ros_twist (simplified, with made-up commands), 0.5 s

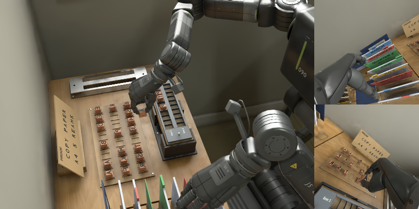R 539 -197 143, 1 0 -100, 99 -15 1, 5, tips 15 33 124, 15 63 126, 7 45 63, -10 43 56, -22 42 51. L 551 230 324, -1 0 -100, -100 0 1, 96, tips 15 12 123, 21 -106 124, 4 -106 125, -13 -107 122, -28 -104 102. Base. Camera 777 508 1015, -25 -61 -75, -93 37 1

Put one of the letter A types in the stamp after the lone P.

right_twist: {linear: {x: -0.147, y: -0.031, z: -0.045}, angular: {x: 0.00, y: 0.00, z: 0.00}}
right_gripper: {position: 0.000}
right_thumb: {thumb_x: 0.000, thumb_y: 0.000, thumb_z: 0.000}
right_index: {index_x: 0.000, index_y: 0.000, index_z: 0.000}
right_middle: {middle_x: 0.000, middle_y: 0.000, middle_z: 0.000}
right_ring: {ring_x: 0.000, ring_y: 0.000, ring_z: 0.000}
right_little: {little_x: 0.000, little_y: 0.000, little_z: 0.000}
left_twist: {linear: {x: 0.000, y: -0.001, z: 0.000}, angular: {x: 0.00, y: 0.00, z: 0.00}}
left_gripper: {position: 0.096}
left_thumb: {thumb_x: 0.000, thumb_y: 0.000, thumb_z: 0.000}
left_index: {index_x: 0.000, index_y: 0.000, index_z: 0.000}
left_middle: {middle_x: 0.000, middle_y: 0.000, middle_z: 0.000}
left_ring: {ring_x: 0.000, ring_y: 0.000, ring_z: 0.000}
left_little: {little_x: 0.000, little_y: 0.000, little_z: 0.000}
cmd_vel: {linear: {x: 0.000, y: 0.000}, angular: {z: 0.000}}
